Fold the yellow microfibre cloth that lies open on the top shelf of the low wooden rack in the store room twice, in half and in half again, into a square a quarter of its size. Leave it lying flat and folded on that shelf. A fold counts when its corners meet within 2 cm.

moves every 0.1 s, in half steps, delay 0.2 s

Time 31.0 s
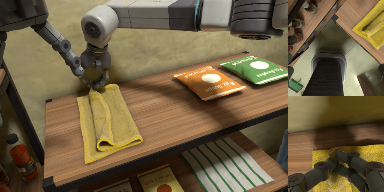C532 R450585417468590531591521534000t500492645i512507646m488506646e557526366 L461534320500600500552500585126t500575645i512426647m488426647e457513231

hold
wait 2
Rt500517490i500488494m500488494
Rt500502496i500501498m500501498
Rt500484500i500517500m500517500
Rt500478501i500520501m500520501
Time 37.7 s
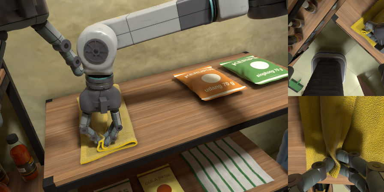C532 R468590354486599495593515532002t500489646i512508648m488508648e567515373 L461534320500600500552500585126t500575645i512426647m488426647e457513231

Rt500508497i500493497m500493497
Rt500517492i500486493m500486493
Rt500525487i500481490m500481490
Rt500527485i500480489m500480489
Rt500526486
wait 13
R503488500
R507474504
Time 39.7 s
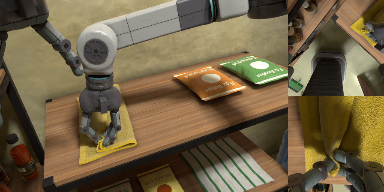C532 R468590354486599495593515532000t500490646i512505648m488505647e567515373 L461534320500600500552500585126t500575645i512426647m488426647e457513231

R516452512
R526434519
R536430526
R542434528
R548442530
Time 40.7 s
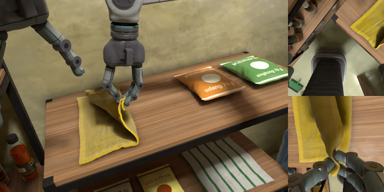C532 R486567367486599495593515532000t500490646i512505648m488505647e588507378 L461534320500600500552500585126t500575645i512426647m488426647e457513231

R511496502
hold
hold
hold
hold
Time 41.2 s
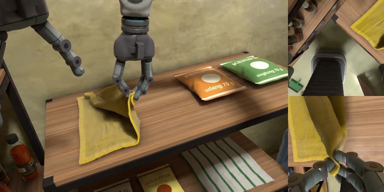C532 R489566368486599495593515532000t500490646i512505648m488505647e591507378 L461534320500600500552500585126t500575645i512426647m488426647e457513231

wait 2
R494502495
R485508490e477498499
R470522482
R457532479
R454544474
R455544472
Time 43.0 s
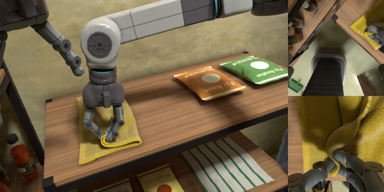C532 R470587355486599495593515532000t500490646i512505648m488505647e570514374 L461534320500600500552500585126t500575645i512426647m488426647e457513231

R499498486
R498500475
R498500477
hold
hold
hold
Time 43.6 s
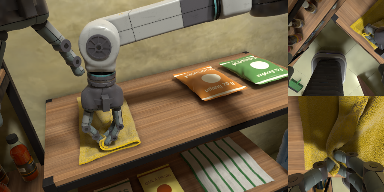C532 R469588352486599495593515532000t500490646i512505648m488505647e569514374 L461534320500600500552500585126t500575645i512426647m488426647e457513231

hold
R510492501
R517488504
R520486504
R517488502
R510492501
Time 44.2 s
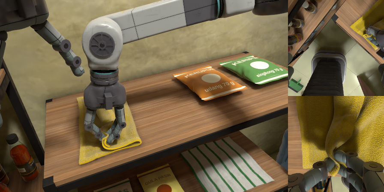C532 R472586353486599495593515532000t500490646i512505648m488505647e571514375 L461534320500600500552500585126t500575645i512426647m488426647e457513231

hold
hold
R500502497t500525487i500481490m500481490
R503506497t500515492i500491494m500491494
R503508497t500496497i500509498m500509498
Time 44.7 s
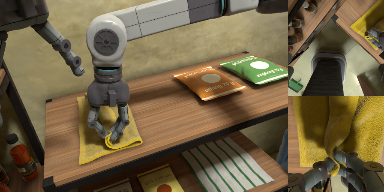C532 R473586354486599495593515532000t500490646i512505648m488505647e573513375 L461534320500600500552500585126t500575645i512426647m488426647e457513231

R501506498t500482499i500519499m500516499
Rt500479500i500520500m500523500
Rt500483501i500518501m500519501
R500494497t500493500i500510500m500510500
R500488497t500499500i500504500m500503500
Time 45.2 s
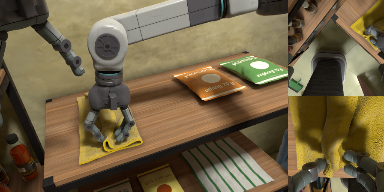C532 R473588354486599495593515532038t500471645i512525647m488526646e572514375 L461534320500600500552500585126t500575645i512426647m488426647e457513231

R501470496
R500452500
R494444513506498500500
R485446532511496499500
R473464559514494499500e471478494
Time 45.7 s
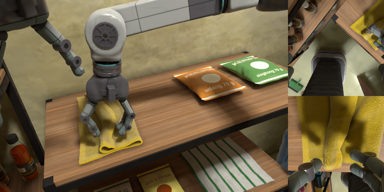C532 R473580355486599496593515533042t500470645i512529647m488529646e573511375 L461534320500600500552500585126t500575645i512426647m488426647e457513231

R464482582514494499500
R460492592514494499500
R460496592511494499500
R460494592511496499500
R460496590513496500500
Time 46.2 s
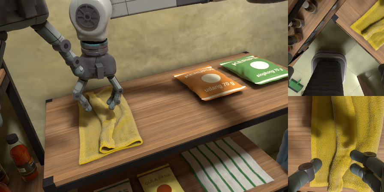C532 R463576376487599506591509539042t500470645i512529647m488529646e565508373 L461534320500600500552500585126t500575645i512426647m488426647e457513231

R459496591513496500500
R460500590513494500500
R468512578511496499500
R474524564511496499500
R480524541
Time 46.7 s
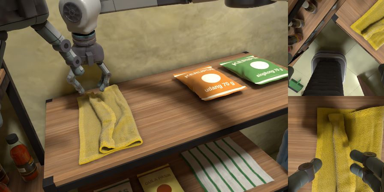C532 R453577401488598515590504544042t500470645i512529647m488529646e551509366 L461534320500600500552500585126t500575645i512426647m488426647e457513231

R488516524
R496504507
hold
R503496497
R503496497502500501500
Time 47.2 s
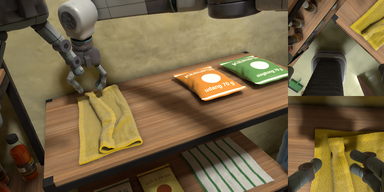C532 R450581407488598518589503545042t500470645i512529647m488529646e544511362 L461534320500600500552500585126t500575645i512426647m488426647e457513231

hold
hold
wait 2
R504496495
hold
R504496495
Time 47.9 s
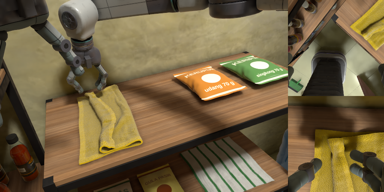C532 R450581408487598518589503545042t500470645i512529647m488529646e545511362 L461534320500600500552500585126t500575645i512426647m488426647e457513231

hold
hold
R505516494503500497500t500502500i500498500m500498500
R508536494505500494500t500503500i500497500
R508542494505500494500t500502500i500498500
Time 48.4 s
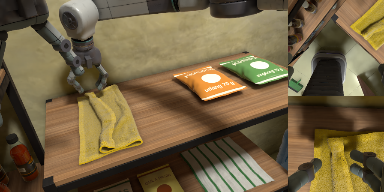C532 R450581407487597518589503545042t500470645i512529647m488529646e545511362 L461534320500600500552500585126t500575645i512426647m488426647e457513231

R507532495505502494500t500504499i500497499m500497499
R507518495t500499500i500501500m500499500
Rt500499500i500501500
Rm500501501
hold
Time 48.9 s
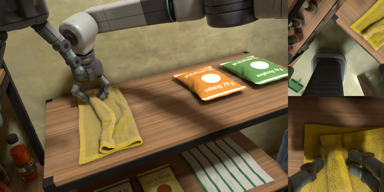C532 R452590407492597522590497544037t500473645i512526646m488526646e543514360 L461534320500600500552500585126t500575645i512426647m488426647e457513231

Rt500502500i500498500m500498500
Rt500504500i500496500m500495500
Ri500496500m500495500
Rt500504500i500496500m500495500
Rt500504500i500496500m500495500
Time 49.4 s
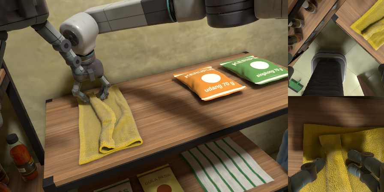C532 R452590407492597522590497544032t500475645i512524646m488523647e543514360 L461534320500600500552500585126t500575645i512426647m488426647e457513231

Rt500504500i500496500m500495500
Rt500504500i500496500m500495500
Rt500504501i500496501m500495500
Rt500504501i500496501m500495500
Rt500504500i500495500m500495500
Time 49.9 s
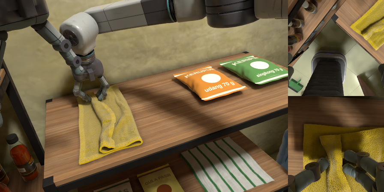C532 R452590407492597522590497544020t500481645i512519647m488517647e543514360 L461534320500600500552500585126t500575645i512426647m488426647e457513231

Rt500506500i500494500m500495500
Rt500506500i500494500m500494500
Rt500505500i500494500m500494500
Rt500506500i500494500m500494500
Rt500506499i500494499m500493499
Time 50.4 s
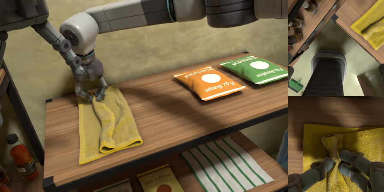C532 R452590407492597522590497544005t500488646i512511647m488510647e543514360 L461534320500600500552500585126t500575645i512426647m488426647e457513231

Rt500506499i500494499m500492499
Rt500502499i500493499m500492498
Rm500496498
Ri500493499
Rt500512495i500493496m500490495
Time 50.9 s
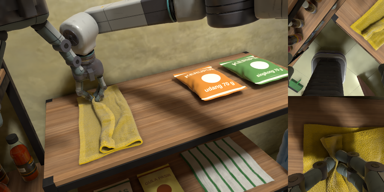C532 R452590407492597522590497544001t500488647i512506648m488507648e543514360 L461534320500600500552500585126t500575645i512426647m488426647e457513231

Rt500520490i500487492m500483492
Rt500526486i500482490m500478490
hold
Ri500483491
Rm500480489
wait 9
R503492497
R503488500500500503500
R505480504501502508500
R505476507502506513500
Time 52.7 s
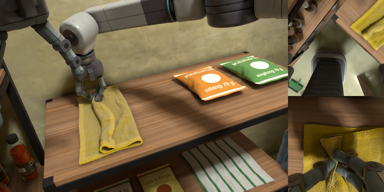C532 R452589407492597522590498544000t500490646i512505647m488505648e543514361 L461534320500600500552500585126t500575645i512426647m488426647e457513231

R505476512504508517500
R503484515504510517500
R501488520503510515500
R497494516502510513500
R498496511502506510500
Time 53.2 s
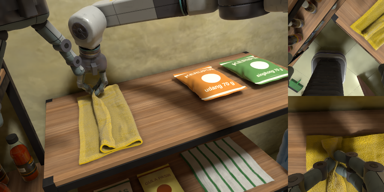C532 R452585412481595525592509538000t500490646i512505647m488505647e551513366 L461534320500600500552500585126t500575645i512426647m488426647e457513231

R500496506502504507500
hold
hold
hold
R501504496
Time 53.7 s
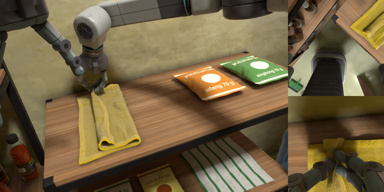C532 R451585414477594527593513535000t500490646i512504647m488505647e553513367 L461534320500600500552500585126t500575645i512426647m488426647e457513231

R501510493
R501514493
R501512493
hold
hold
hold
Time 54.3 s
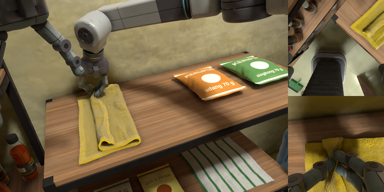C532 R451589413477594527593513535000t500490646i512504647m488505647e552515366 L461534320500600500552500585126t500575645i512426647m488426647e457513231

Rt500521488i500486492m500483491
Rt500508495i500499497m500497496
Rt500492499i500513500m500512499
Rt500486500i500518501m500517500
Rt500484501i500518501m500518500
Rt500491500i500510500m500510500
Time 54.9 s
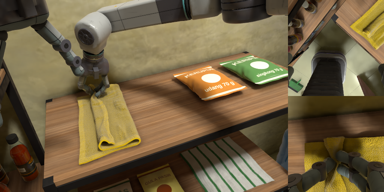C532 R451589413477594527593513535013t500484645i512514646m488514646e552515366 L461534320500600500552500585126t500575645i512426647m488426647e457513231

Rt500497500i500503500m500503500
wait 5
R503486497
R503466497
R502450494499504502500
R505446491495510503500
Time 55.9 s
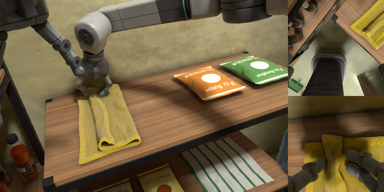C532 R451588413477594527593513535031t500476645i512523647m488523647e553513367 L461534320500600500552500585126t500575645i512426647m488426647e457513231

R510456482492518506500
R517472465489524509500
R527486444487528512500
R537492429484528513500
R544494419485528511500
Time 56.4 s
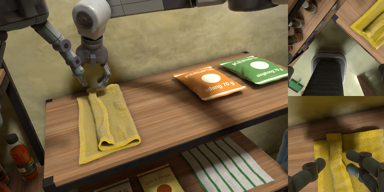C532 R454578408475594524596520520031t500476645i512523647m488523647e561510371 L461534320500600500552500585126t500575645i512426647m488426647e457513231

R546494413487528510500e551492517
R544494409485526511500
R546494407485526511500
R543498413485528511500
R542500417485528511500
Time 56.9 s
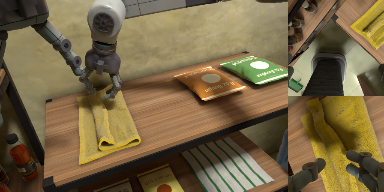C532 R465577386470594519595532493031t500476645i512523647m488523647e577508376 L461534320500600500552500585126t500575645i512426647m488426647e457513231

R541508422485528511500
R535520432489524509500
R526524446491520508500
R517518465493514505500
R510510479
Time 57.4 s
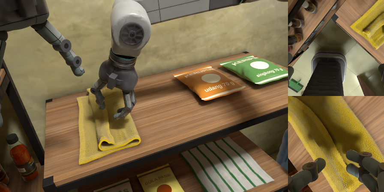C532 R474580367465592516586538468031t500476645i512523647m488523647e585510377 L461534320500600500552500585126t500575645i512426647m488426647e457513231

R503502490497502500500
R501498496
hold
hold
hold
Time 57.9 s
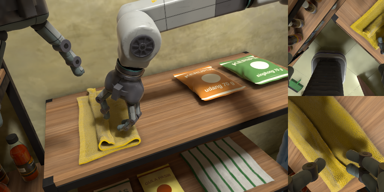C532 R476583364465592515584538462031t500476645i512523647m488523647e586511377 L461534320500600500552500585126t500575645i512426647m488426647e457513231

hold
R498498499
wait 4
Re498514499
Re503528497
Re504536495
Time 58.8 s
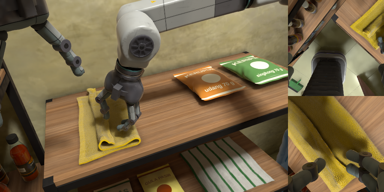C532 R476583364465592515584538462031t500476645i512523647m488523647e586512377 L461534320500600500552500585126t500575645i512426647m488426647e457513231

Re504534495
R500502497
R495512496502500501500e493522496
R492520493
R491524492
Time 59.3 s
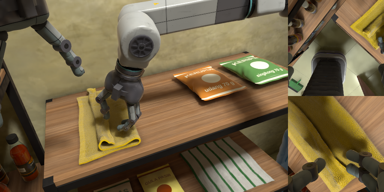C532 R475584364465592515584539462031t500476645i512523647m488523647e587519376 L461534320500600500552500585126t500575645i512426647m488426647e457513231

R488518492502500501500
R481508492
R477498490
R475492489
R475488492
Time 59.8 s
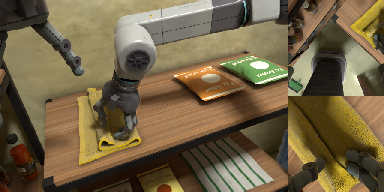C532 R472589362464592516584539463031t500476645i512523647m488523647e583521375 L461534320500600500552500585126t500575645i512426647m488426647e457513231

R477484490
R477482490
R474482488
R468486488
R464490487
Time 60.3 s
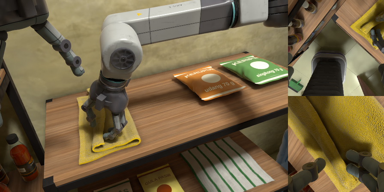C532 R465586361464592516584539463031t500476645i512523647m488523647e576521374 L461534320500600500552500585126t500575645i512426647m488426647e457513231

R466492487
R469490487
R478484489
R491472495e487502494
R501466498
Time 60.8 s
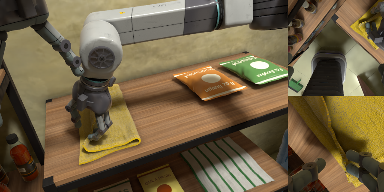C532 R456584358464592516584539463031t500476645i512523647m488523647e568522372 L461534320500600500552500585126t500575645i512426647m488426647e457513231

R504468498
R504480498
R500488497
R500494497
hold
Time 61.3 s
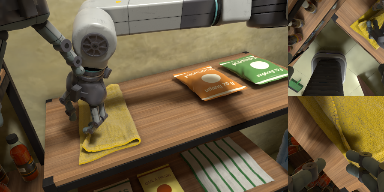C532 R456578358464592516584539463031t500476645i512523647m488523647e568521372 L461534320500600500552500585126t500575645i512426647m488426647e457513231

hold
R506496502
R511498509
R519500521501500498500
R525504532
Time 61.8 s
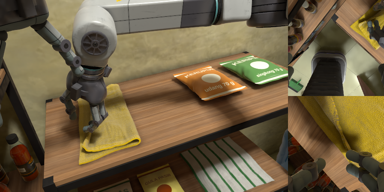C532 R457578359464592516584540463031t500476645i512523647m488523647e569521373 L461534320500600500552500585126t500575645i512426647m488426647e457513231

R520514535
R509528529500498500500
R499536526
R490534521
R476524516
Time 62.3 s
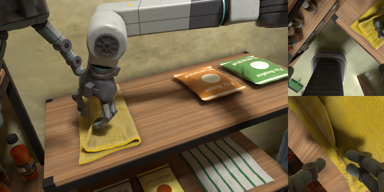C532 R460583367464592516584539463031t500476645i512523647m488523647e574521374 L461534320500600500552500585126t500575645i512426647m488426647e457513231

R463514513
R454504516
R458498522
R465496531
R475496539
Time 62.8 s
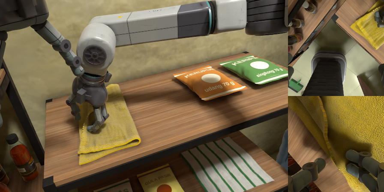C532 R451588373465592516585539463031t500476645i512523647m488523647e565524370 L461534320500600500552500585126t500575645i512426647m488426647e457513231

R481496544
R482496545
R483496544
R485496542
R491496532
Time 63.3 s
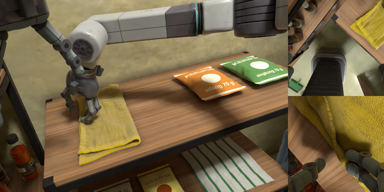C532 R445588385465592516585539463031t500476645i512523647m488523647e560524368 L461534320500600500552500585126t500575645i512426647m488426647e457513231

R496496517
R499494507
hold
R501496498
hold
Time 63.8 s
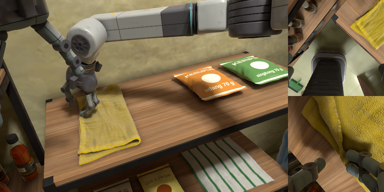C532 R443588390464592516585539463031t500476645i512523647m488523647e557524367 L461534320500600500552500585126t500575645i512426647m488426647e457513231

hold
R500496506
R500496516502502501500
R498494530503502503500
R496494539506502502500
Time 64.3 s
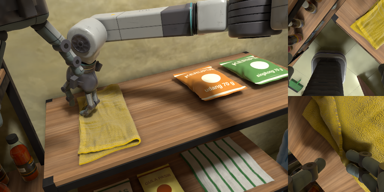C532 R443588392464592516584539463031t500476645i512523647m488523647e557524367 L461534320500600500552500585126t500575645i512426647m488426647e457513231

R496494541
R495496543505500504500
R493496544505500504500
R493496542506502502500
R487494536506502502500
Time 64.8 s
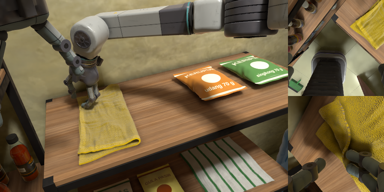C532 R442588404462590520583543464031t500476645i512523647m488523647e554524365 L461534320500600500552500585126t500575645i512426647m488426647e457513231

R478494531506500502500
R469488515505500504500
R469482500
R482472487
R500462479
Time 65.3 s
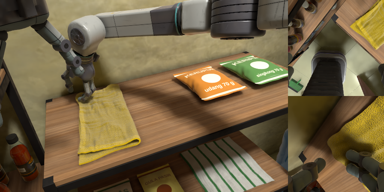C532 R435586411460589523582546465031t500476645i512523647m488523647e545522360 L461534320500600500552500585126t500575645i512426647m488426647e457513231

R515456476
R524462476
R524474481
R517486486
hold
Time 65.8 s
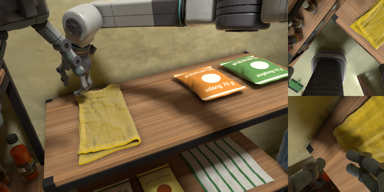C532 R438578406460589524582546465031t500476645i512523647m488523647e552519365 L461534320500600500552500585126t500575645i512426647m488426647e457513231

hold
hold
hold
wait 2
R503494497
hold
